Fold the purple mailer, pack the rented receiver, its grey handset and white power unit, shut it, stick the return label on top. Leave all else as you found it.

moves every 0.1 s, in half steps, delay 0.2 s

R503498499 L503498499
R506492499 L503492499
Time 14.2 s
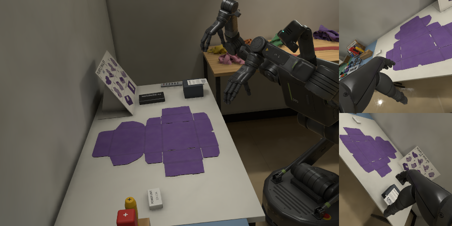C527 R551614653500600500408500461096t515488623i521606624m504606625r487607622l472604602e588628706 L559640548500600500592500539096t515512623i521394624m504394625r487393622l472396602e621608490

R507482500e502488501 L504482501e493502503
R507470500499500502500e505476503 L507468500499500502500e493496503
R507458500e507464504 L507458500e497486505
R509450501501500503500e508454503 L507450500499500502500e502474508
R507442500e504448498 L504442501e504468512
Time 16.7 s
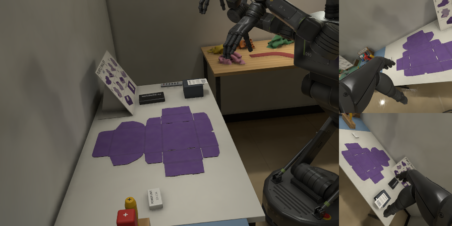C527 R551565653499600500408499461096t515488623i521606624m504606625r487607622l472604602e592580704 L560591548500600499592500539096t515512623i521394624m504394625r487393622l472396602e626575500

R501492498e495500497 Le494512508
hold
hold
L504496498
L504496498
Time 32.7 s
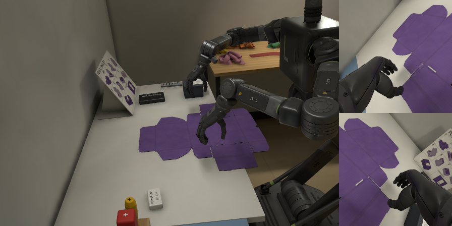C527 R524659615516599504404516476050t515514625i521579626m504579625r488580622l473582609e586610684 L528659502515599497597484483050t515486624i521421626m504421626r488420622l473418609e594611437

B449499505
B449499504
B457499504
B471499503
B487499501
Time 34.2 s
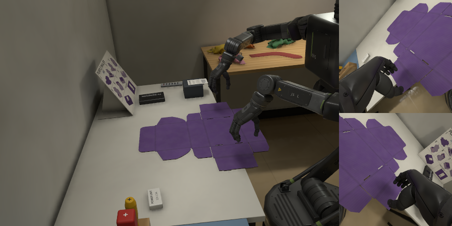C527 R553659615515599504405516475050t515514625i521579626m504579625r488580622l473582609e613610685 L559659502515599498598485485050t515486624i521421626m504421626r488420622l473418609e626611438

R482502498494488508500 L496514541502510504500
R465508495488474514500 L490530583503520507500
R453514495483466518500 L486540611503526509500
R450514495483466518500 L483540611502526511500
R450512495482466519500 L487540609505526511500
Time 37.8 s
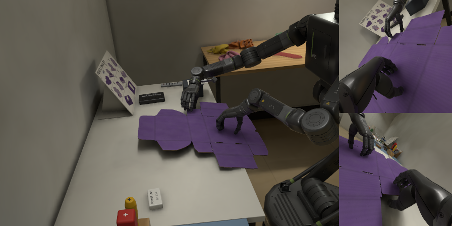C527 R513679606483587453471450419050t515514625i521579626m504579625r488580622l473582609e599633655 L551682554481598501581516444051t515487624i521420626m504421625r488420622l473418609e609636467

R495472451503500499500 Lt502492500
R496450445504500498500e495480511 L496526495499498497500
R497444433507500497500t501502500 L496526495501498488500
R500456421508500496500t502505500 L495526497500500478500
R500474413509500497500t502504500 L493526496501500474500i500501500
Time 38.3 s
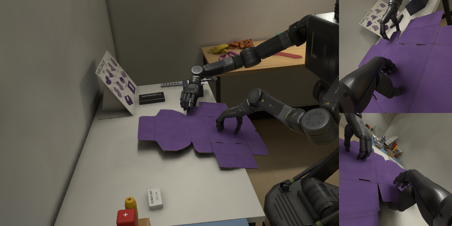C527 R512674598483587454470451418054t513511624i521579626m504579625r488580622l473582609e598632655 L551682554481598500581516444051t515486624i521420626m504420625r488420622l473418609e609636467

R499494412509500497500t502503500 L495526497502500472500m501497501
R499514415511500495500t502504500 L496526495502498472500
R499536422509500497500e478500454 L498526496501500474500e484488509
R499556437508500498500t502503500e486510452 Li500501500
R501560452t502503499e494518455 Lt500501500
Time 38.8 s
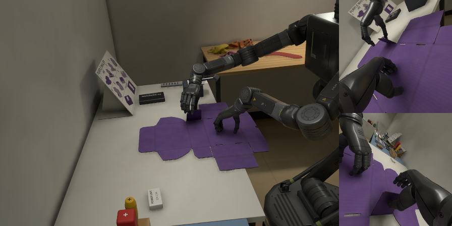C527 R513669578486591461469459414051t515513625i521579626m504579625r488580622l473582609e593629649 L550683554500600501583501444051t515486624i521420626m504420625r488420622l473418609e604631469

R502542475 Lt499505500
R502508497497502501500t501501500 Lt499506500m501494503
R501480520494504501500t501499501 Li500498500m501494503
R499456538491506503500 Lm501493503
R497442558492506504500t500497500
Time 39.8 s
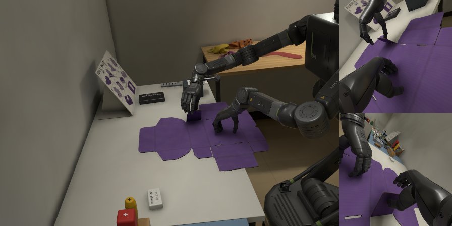C527 R513668582484591461466458416049t516515624i521579626m504579625r488580622l473582609e596629654 L549683554503600503583499444048t515485624i521422625m504422624r488420622l473418609e603630469

Lm500490503
R498500499 Li500496500m500490504
hold
Lm501490504
L506526494497498491500m501489504
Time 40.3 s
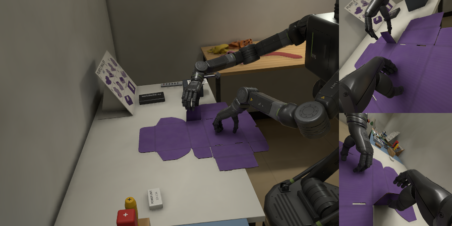C527 R515668587484591461466458416050t516514624i521579626m504579625r488580622l473582609e598629658 L550683554503600503583499444049t515485624i521421626m504422625r488420622l473418609e603630469

R500500500
hold
Li500499500m500488504
L508526496
Li501500500m500487504
R501500498 Li500501500
R527492503500502500500e518492534 L504504493498502492500
R565484510503506499500 L502476494497506493500m500486504
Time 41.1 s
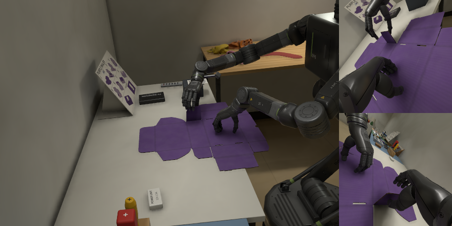C527 R515668588484591461466458416050t516514624i521579626m504579625r488580622l473582609e598629658 L550683554503600503583499444050t515485624i521419625m504422625r488420622l473418609e603630469

R598482515504510498500 L489466495496516495500i500501500
R611488510504510498500 L475472498498526499500i500501500m500497500
R612498506505508496500 L469486496499532502500m500508498
R608512501508506496500e550472558 L466496494501536503500m500511497
R608522498509506494500e544472549 L464500493499536504500
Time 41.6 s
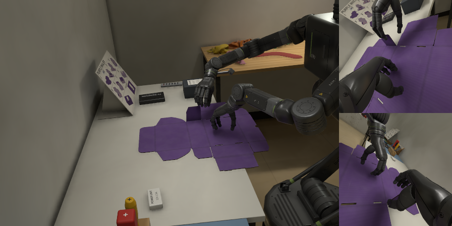C527 R535666590483592465460461417050t515514624i521579626m504579625r488580622l473582609e611625677 L546678554505600500573496432054t515485624i521420625m504412628r488420622l473418609e600625469

R607528495509506494500e543478541 L461502493499536504500
R609532496509506494500 L467504495499534504500
R608532498509506494500 L469504496501532506500
R608532498509506494500 L479514495502524504500m500501500
R606530497510508492500 L488522497501514503500
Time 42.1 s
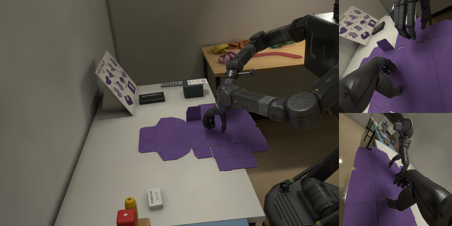C527 R559672590485595472454468417050t515514624i521579626m504579625r488580622l473582609e620620685 L537679553502600498553497415050t515486624i521420626m504420626r488420622l473418609e597623472

R606532497510508492500 L495530497
R606532497511508495500 L499532497
R606532497511506495500 L501526498
R604532496511506495500
R600532498510506492500 Lm499497500
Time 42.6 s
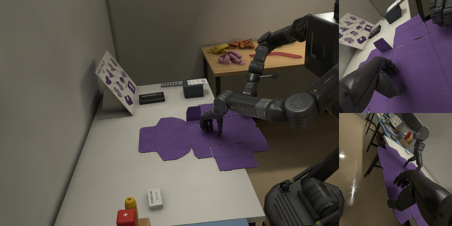C527 R585680590488597481448477418050t515514624i521579626m504579625r488580622l473582609e633624690 L535683553500600500545500411048t515486624i521422625m504423625r488420622l473418609e597625475

R599532497510506492500 Li500497501
R572524498508506496500 Lt500500501m499496501
R536512497 Lm500497501
Li500496501
L503526495i500495500
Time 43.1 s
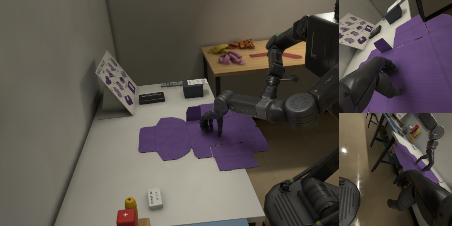C527 R607687590491599488442485420050t515514624i521579626m504579625r488580622l473582609e645630690 L534683553500600500545500411049t515486624i521423625m503420625r488420622l473418609e597625475

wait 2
Li500495500
R497500498 Lm500499501
Lt499500500i500494501
R497500498
hold
Lm501499501
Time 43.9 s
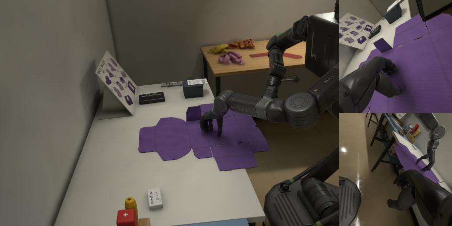C527 R608687590491599488442485420050t515514624i521579626m504579625r488580622l473582609e645631690 L534683553500600499545500411050t515486625i521421625m504420625r488420622l473418609e597625476

Li500495500
Ri500511500m500512500r500511500l502501501
Ri499509500m500516501r500516500l501513497
Ri500516499m500516501r500516499l499514496
Ri502516498m501516499r499516498l497513496 Li500497500m500499500
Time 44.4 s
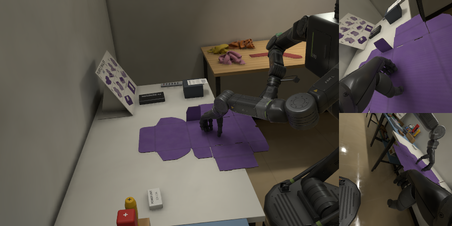C527 R608687590491599488442485419056t515514624i521585626m504585626r488585622l473583610e645631690 L534683553499600500546500411051t516486625i521420625m504420625r488420622l473418609e597625475

Ri503516497m501516498r498516497l495511496
Ri502516496m500516497r498515496l495510495
Ri502515494m500516496r498515495l497506496
Ri501515494m500516495r498515494l498505497 Li500498501m500500501
Ri501513493m500516494r498515493 Lt498500500
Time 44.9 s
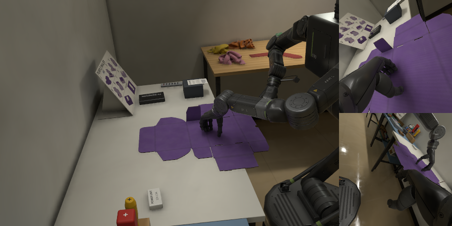C527 R608687590491599488442485419081t515514624i523608622m504611624r486611618l468603603e645631690 L534683553500600499546500411051t515486625i521419625m504420625r488420622l473418609e597625476

Ri501513493m500515493r499514492
Ri501509494m500515492r499514491l499505497 Li500498500
Ri501509493m500512493r499511492l499504497 Lt498499499
Ri501506495m500509495r499508493l499504497
R497502498i501508493m500506496r499506495l499504496 L504526493497502498500
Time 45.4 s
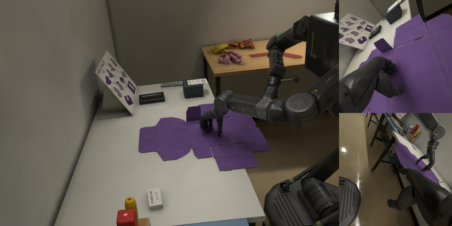C527 R608687590491599488442485419096t515514624i525628612m504635614r483634607l467608600e645631690 L534683553499600500546500411051t515486624i521420626m504421625r488420622l473418609e597625475

R499532497i501508492m500505497l499504496 Lt498498500i500498500
R503574495496500502500i501507492m500505497r500503498l499504496 Li500499500
R485582487i501507492r500503497
R454558476496500502500m500504498r500503497l498504496
R440502467i500503497m500504498
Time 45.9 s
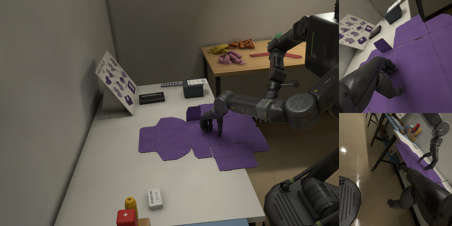C527 R608696589491599487443484420096t515514624i527639601m504646608r482642600l466611598e647633689 L534683553499600500545501411051t515486624i521420625m504421625r488420622l473418609e597625475

R457456467501500498500m500504497l498504496e449506483 Lt498498501
R467422466m500504496r498502498l499504496 Li501500501
R465412462r496504496
R447422464r495505494l499504496 Lt497498500
R427438472m500501499r495506492
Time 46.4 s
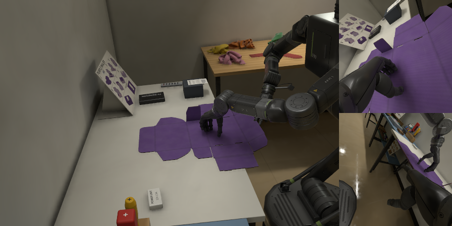C527 R599692582491599487442484420096t515514624i527643597m504652603r483643600l465613597e639639684 L534683553499600499545500411051t515486625i521420625m504421625r488420622l473418609e597625475

R409462482r496504494l499504496 Li501501500
R397482488r496504494 Lt498498500
R408506493r495504494l499504496
R427520497r494504494
R457524500r493504494l498504496
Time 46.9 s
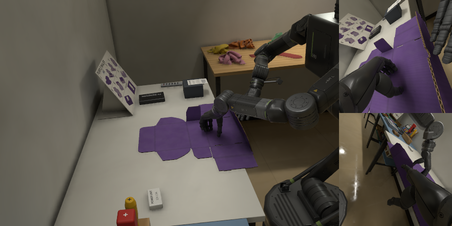C527 R581682577491599487443484419096t515514624i527643597m504653602r484642602l465614595e625638678 L534683553499600500545500411050t515486625i521420626m504421625r488420622l473418609e597625475

Rr492504494
R512492503503502499500r490504494l498504496 Li500502500
R548470504r488504494l499504496 Lt499498500
R582466504r489503494l499504496
R598474505r496504494l499504496
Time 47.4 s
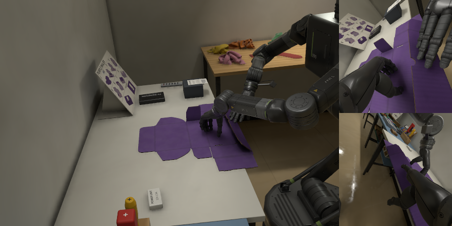C527 R576683577489598486444483419096t515514624i527643597m504653602r480645598l464617593e622638676 L534683553499600500545500411050t514486625i521420626m504421625r488420622l473418609e597625475

R576488505r504505494l499504496 Li500502500
R538494501r512505494l499503496
Rr512505493l499503496
Rr508501499l498503496 Lm501499500
R498500499r500499502 Li500503500
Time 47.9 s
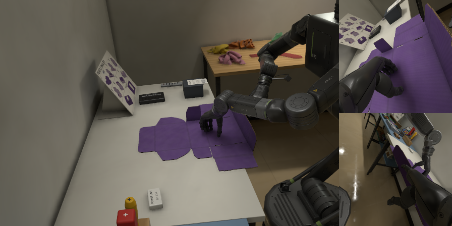C527 R592679578490599487443484419096t515514624i527643597m504653602r484650591l463621588e630638680 L534683553499600500545500411050t514486625i521420625m504421625r488420622l473418609e597625476

Rr497497504l498503496 Lt500498499
Rr496497505l498503495
R494488501t499499501i497475520m499462524r501461527l506477518
R482456502t499500500i495444529m500426524r504438529l514444524 Lt500497500m499499501
R469430510497500501500t496501499i495441524r504443521l512455520e468458512
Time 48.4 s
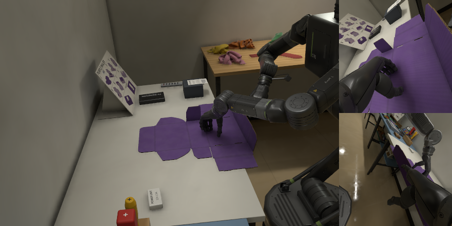C527 R593679578490599487443484419096t515514624i527643597m504653602r483647595l461623585e630638680 L534683553499600500545500411051t514487624i521420625m505421625r488420622l473418609e597625476

R458428523496498502500t500501500i497461510m500466503r502470505l505479505e478444526
R454448536493496503500t496501499i499483501m500490498r501486499l499503499
R451462544491496506500t501500498m500497499 Lt501496501
R448470549488496507500t502498498r500495499l499503500
R448474552488496507500t503499499 Li501503500
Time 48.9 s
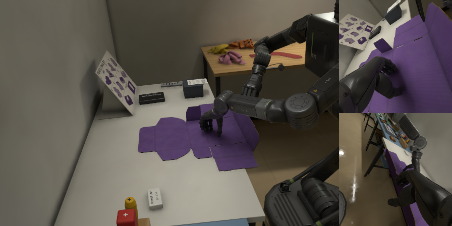C527 R584665583489598484445481419050t512516626i521581626m504582626r488583622l473580609e626629684 L534683553499600500545501411051t514486624i521420625m504421625r488420622l473418609e597625475

R445474552488496507500l500501500
R448478552490496508500
R452490547490496508500 Lm499498500
R464524536487500508500 Lt501496500
R477548523488502507500
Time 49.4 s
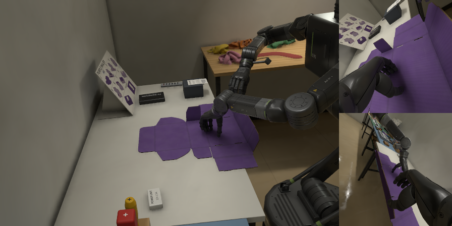C527 R571659597483595474450469420050t515515624i521579625m504580625r487580621l472582609e633614694 L534683553499600499545500411050t514486625i521421625m504421625r488420622l473418609e597625476

R491542510492502504500
R496516502 Li500503500m500499501
hold
hold
Lt501496499
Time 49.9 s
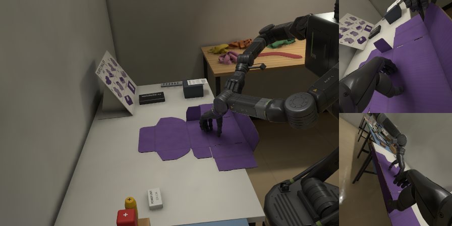C527 R568666600479592468450462422050t515514624i521579625m504580625r487580621l472582609e635615694 L534683553500600499545500411051t515486625i521421625m503420625r488420622l473418609e597625476

hold
Lm501500500
R501498496 Lt502495500m501500501
hold
Li499503500
hold
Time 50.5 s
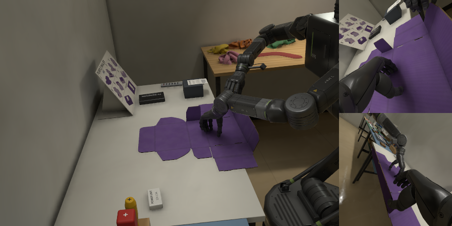C527 R568665599479593468450462422050t515514624i521579625m504580625r487580621l472582609e635615694 L534683553499600500545500411050t515486624i522421625m504420625r488420622l473418609e597625475

R497500498 Lt501495500
hold
R487530498
R473568497
R466572497497494501500
R466538497493488503500
R467504499491484506500
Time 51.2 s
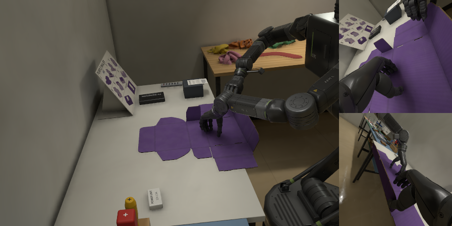C527 R566674599480593468450462422050t515514624i521579625m504580625r487580621l472582609e634618693 L534683553499600500545500411050t515486624i521421625m504420625r488420622l473418609e597625475

R468494498491482506500 Lm500501500
R457488485492474502500
R448486470494466498500
R444482448496464495500
R452486432498468492500t498501500e417524434 Lm501501501
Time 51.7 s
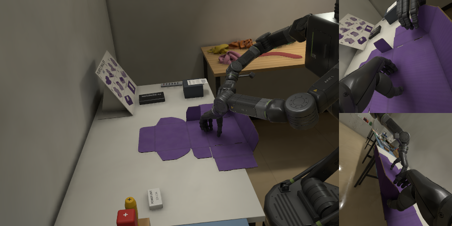C527 R557675598484590459464456418051t516514624i521579625m504580625r487580621l472582609e629624688 L534683553499600500545500411050t515486624i521421625m504420625r488420622l473418609e597625475

R470490419499474487500 Li500502501
R491496417500478486500
R516502419500480486500t499502500 Lt501494501
R536508425501480488500t500503500 Lt501495500
R556514439499484490500 Li499501500
